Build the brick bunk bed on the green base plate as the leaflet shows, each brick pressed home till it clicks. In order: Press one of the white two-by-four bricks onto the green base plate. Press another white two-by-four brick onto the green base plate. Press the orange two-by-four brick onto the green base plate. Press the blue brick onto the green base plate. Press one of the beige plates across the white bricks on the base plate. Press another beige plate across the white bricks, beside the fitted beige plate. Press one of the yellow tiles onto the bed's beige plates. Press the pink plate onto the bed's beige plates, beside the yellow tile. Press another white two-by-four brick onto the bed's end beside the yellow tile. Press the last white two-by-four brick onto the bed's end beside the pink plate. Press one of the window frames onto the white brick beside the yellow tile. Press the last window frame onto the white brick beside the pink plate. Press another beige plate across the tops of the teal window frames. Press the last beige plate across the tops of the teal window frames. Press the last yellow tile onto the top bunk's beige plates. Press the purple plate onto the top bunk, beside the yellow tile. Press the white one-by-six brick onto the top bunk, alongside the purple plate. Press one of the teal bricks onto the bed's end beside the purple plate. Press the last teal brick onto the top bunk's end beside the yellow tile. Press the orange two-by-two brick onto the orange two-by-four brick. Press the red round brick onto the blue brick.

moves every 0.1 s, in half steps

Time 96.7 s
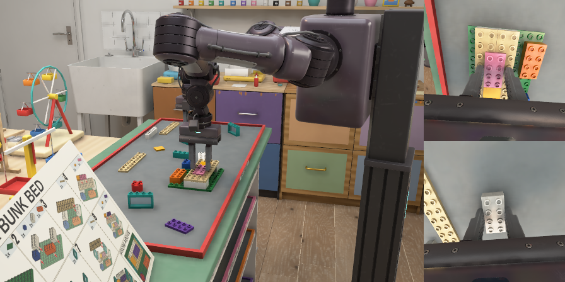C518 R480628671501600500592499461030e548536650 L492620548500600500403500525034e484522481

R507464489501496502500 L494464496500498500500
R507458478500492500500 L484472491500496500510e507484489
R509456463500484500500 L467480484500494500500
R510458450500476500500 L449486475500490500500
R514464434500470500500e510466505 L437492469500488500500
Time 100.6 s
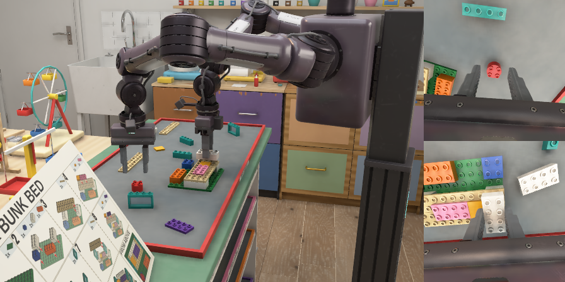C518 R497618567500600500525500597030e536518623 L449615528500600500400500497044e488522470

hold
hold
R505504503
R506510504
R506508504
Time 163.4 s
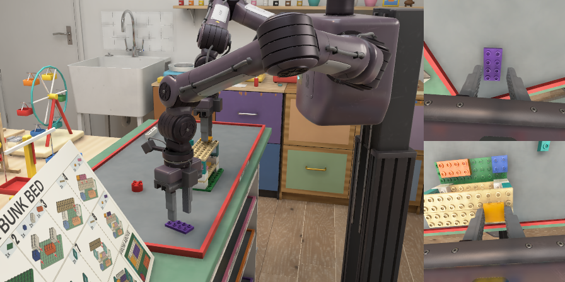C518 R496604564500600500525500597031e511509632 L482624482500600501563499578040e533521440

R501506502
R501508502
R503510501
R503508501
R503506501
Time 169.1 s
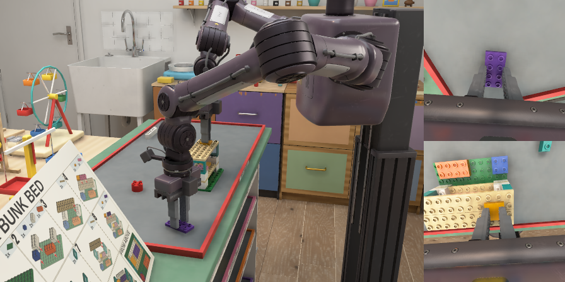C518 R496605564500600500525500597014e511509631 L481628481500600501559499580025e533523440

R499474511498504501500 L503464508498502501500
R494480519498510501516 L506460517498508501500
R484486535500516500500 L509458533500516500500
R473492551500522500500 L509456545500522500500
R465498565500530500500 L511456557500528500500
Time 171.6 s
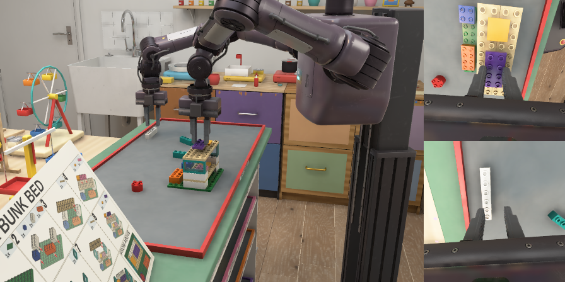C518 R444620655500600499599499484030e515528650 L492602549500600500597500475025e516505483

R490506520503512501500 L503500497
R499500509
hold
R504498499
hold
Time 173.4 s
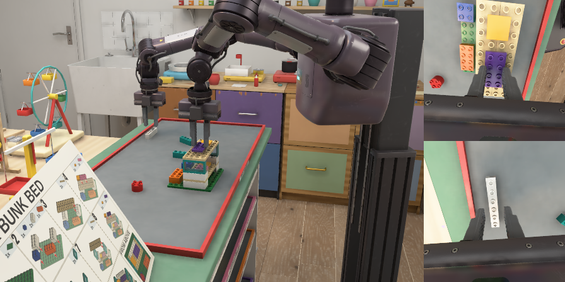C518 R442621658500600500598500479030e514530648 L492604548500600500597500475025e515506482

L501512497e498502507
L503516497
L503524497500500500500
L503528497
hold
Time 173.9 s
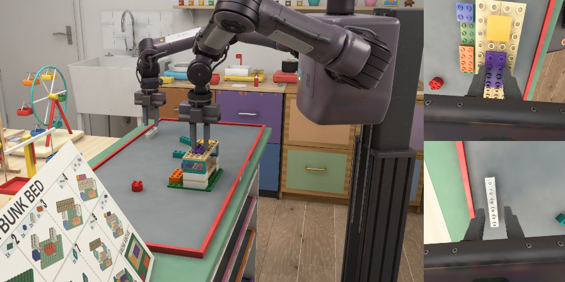C518 R442621658500600500598500479030e514530648 L492606548500600500597501475025e515506483

L503522497
hold
hold
R501510502 L503512497
R499520504 L503504497
R501522502 L503502497
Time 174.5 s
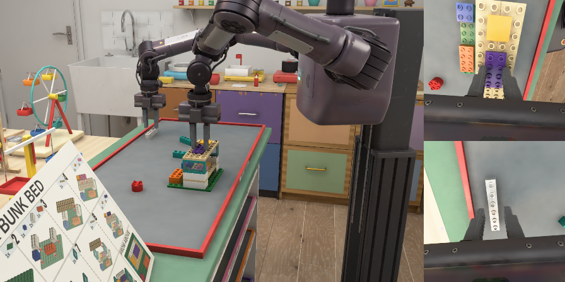C518 R442624659500600500598500479030e513532647 L492606548500600500597500475025e515506483

R504518499
R506514498
R504510499
hold
hold
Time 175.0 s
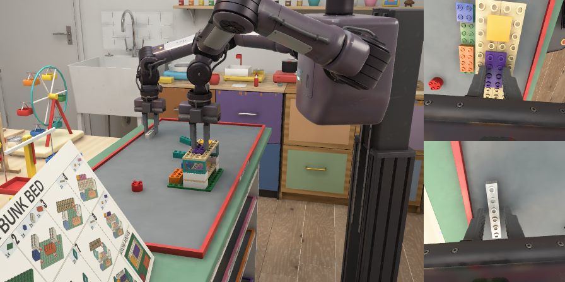C518 R442628659500600500598500479030e513534647 L492606548500600500597500475025e515506483

R503498497500500500478 L503502497500500500510
L503502497500500500509
hold
hold
hold
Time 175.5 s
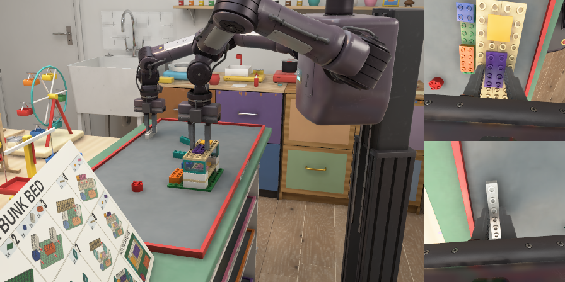C518 R442628659500600500598500479015e513534646 L492606548500600500597500475034e515506483

hold
R506494498 L502494499
R506484498 L502478499
R505474496 L503464497
R509464489 L501466489500492500500
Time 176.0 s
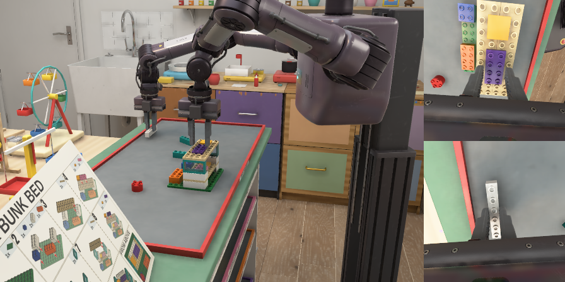C518 R442625659500600500598500479014e513532647 L492602548500600500597500475034e516504482

R515458476 L497472480500482500511
R524456458 L494478468500474500500
R533458442 L491484461500468500500
R540458425500502500500 L493490460500466500500
R546460412 L493494460500464500500
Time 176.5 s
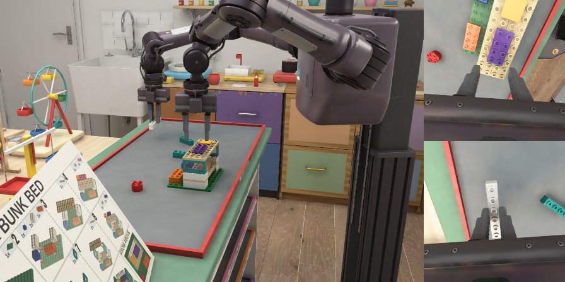C518 R448614646499600500598501478014e520525655 L490597540500600500600500500045e519503474

R549464409e514480510 L491498461500464500500
R549468409e509472501 L490500459500466500500
R547470408e503474495 L490502459498466501500
R547470408499502498500e498470488 L491506461498464501500
R549472409e494470483 L491508461500464500500
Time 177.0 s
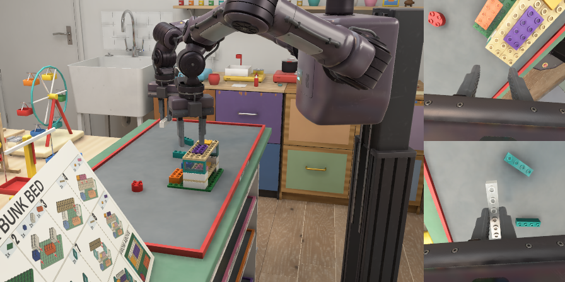C518 R462605621499600500597501477014e524518657 L487597529500600500594500535045e520505466

R548474410e490472478 L493508460500466500500e510500480
R547476408e487472473 L493510460500466500500e512490485
R549478407e483476470 L491510461500464500500e509498482
R547480408498502501500e481474464 L491510461500464500500
R548484410e481470458 L490512459501466502500
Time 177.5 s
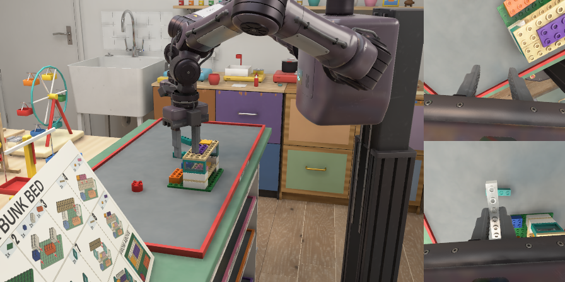C518 R475599596499600500597501476014e521510650 L484600518501600500577500564045e523506460

R548486410e478474453 L490514459501466502500
R548486410 L491514461500464500500
R548488410 L492512463500464500500
R548494412499502498500e474482437 L492512463500466500500
R548496412e478474429 L491512461500466500500
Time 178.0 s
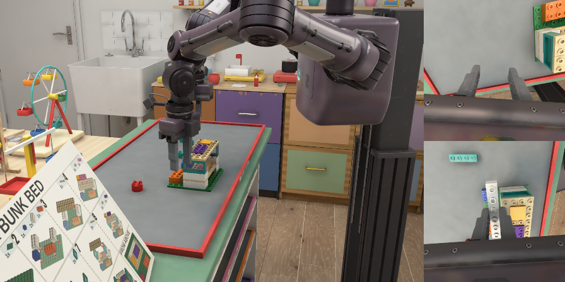C518 R488596571500600500597500475014e515504636 L481604507500600500551500586045e526510453

R546498412e478484429 L491512461498464501500
R541502423 L491512461498464501500
R534504438 L492510463500466500500
R523506456 L490508465500466500500
R515510476 L490506465500466500500
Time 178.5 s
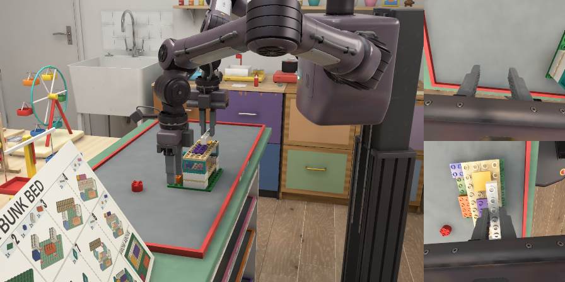C518 R498597551500600500597500475014e510502620 L478607496500600500518500598045e528514448

R508512491 L492506471500472500500
R504512499 L495504480498480501500
L499500490498490501500
hold
hold
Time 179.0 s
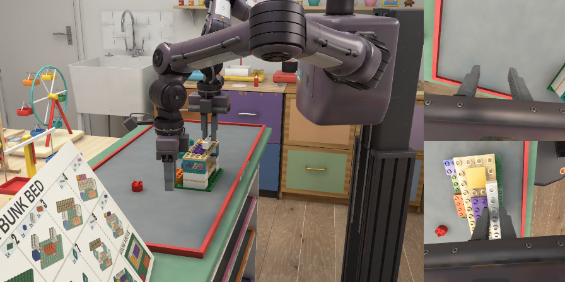C518 R498599550500600500597500475014e509503619 L476609491500600500502500600045e529515446

R503500501
hold
hold
R499500504 L501498504
L502498506
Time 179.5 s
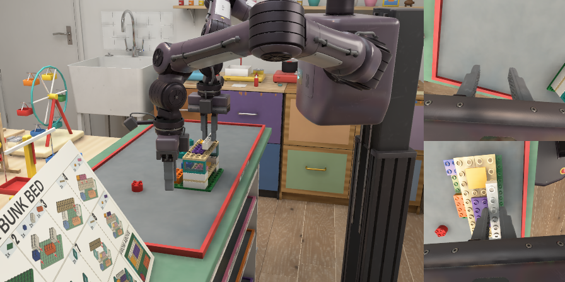C518 R498600550500600500597500475014e509504619 L476609491500600500503500600045e529515446

hold
hold
hold
R503506503501502502500
R506514504
R505512503500500500500
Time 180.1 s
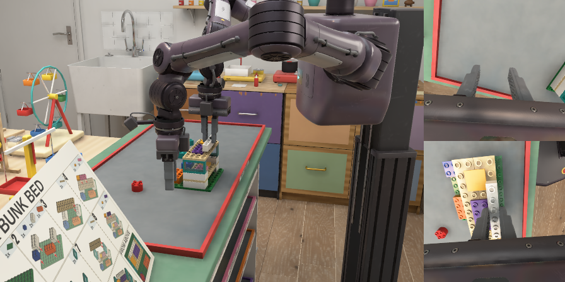C518 R499602550499600500597501474014e509504619 L476609491500600500503500600045e529515446

R503508503
R501506504
R501504502
R501502502
R503504501
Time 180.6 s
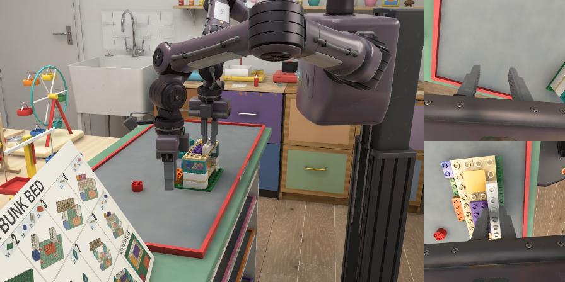C518 R499603550500600500597500474014e508505619 L476609491500600500503500600045e529515446

R503510501
R501514502
R501520502
R501524502
hold
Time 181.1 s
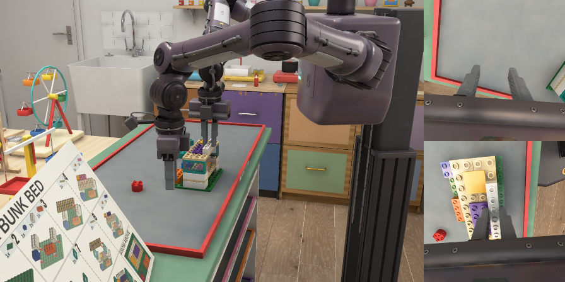C518 R499604550499600500597501474014e508506618 L476608492500600499503501600045e529515446

hold
hold
R501510502e501500496
R503504501500500500510
R503502501500500500509
hold
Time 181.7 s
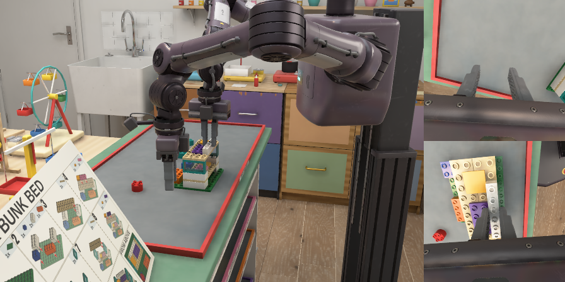C518 R499604550500600500597500474014e509505618 L476609491500600500503500600045e529515446

hold
hold
hold
R503494501
R503474501
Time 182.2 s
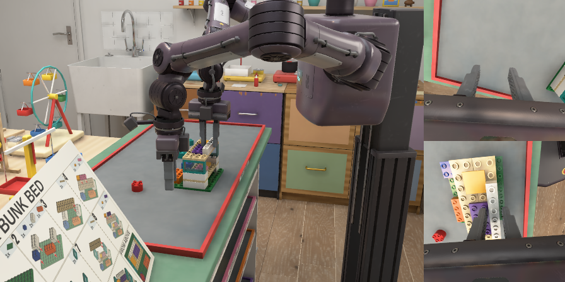C518 R498604550500600500597500474023e509505618 L476609491500600500503500600045e529515446

R501452504
R501452510500496500500
R501462516500492500521
R498474530500486500500
R494482544500478500500
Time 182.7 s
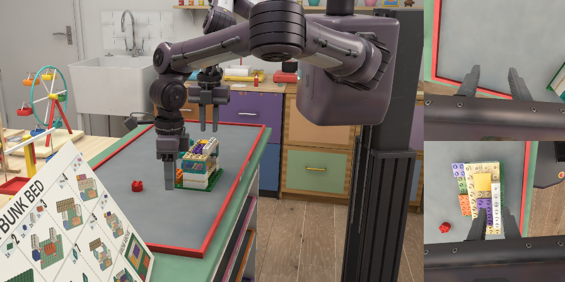C518 R498594554499600500598501481023e512500624 L476608491500600500503500600045e529515446

R493490555500472500500e521488544
R494494563500468500500e524490547
R493498566500466500500e523498549
R491504566500466500500e522502547
R491508566500466500500
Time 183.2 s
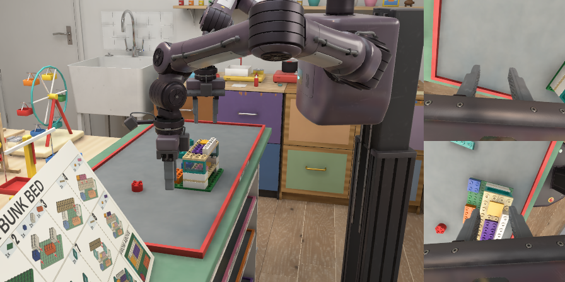C518 R495593571500600499599500511044e519499638 L476608492500600500503500600045e529515446

R493510566500466500500
R493512566503466501500
R493514566503466501500
R493516566500466500500
R491518566500466500500e527512535
